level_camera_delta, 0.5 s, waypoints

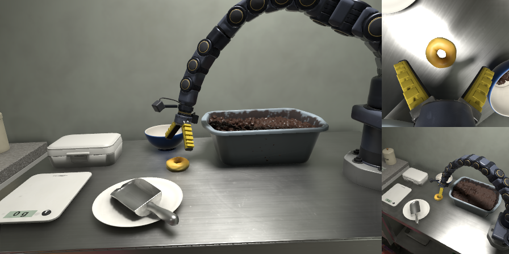R -49 256 709, -26 95 -15, -52 0 85, 85. Camera 330, -1 28 96, 100 4 0

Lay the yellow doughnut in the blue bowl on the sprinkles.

R498550491500497500499
